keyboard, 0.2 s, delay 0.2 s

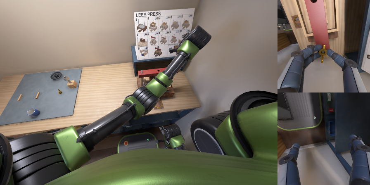R 195 823 62, -4 97 24, -15 -25 96, 126, tips 0 -75 146, 12 74 147, -12 74 147. L 252 455 467, -1 100 2, 11 -2 99, 12, tips 0 15 146, 12 -14 146, -12 -14 145. Base. Head -9 60. Camera 1526, 0 87 50, 100 0 0

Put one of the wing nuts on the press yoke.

L> f5 x11
